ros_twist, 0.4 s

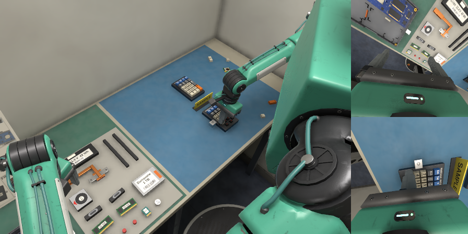R 281 -310 45, 3 8 -100, 91 -41 0, 0. L 560 310 257, 0 0 -100, 0 -100 0, 110. Base. Camera 214 486 943, 21 -62 -76, -92 -39 6

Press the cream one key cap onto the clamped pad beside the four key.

right_twist: {linear: {x: 0.000, y: 0.003, z: -0.032}, angular: {x: 0.00, y: 0.00, z: 0.00}}
right_gripper: {position: 0.000}
left_twist: {linear: {x: -0.001, y: 0.002, z: 0.000}, angular: {x: 0.00, y: 0.00, z: 0.00}}
left_gripper: {position: 0.110}
cmd_vel: {linear: {x: 0.000, y: 0.000}, angular: {z: 0.000}}
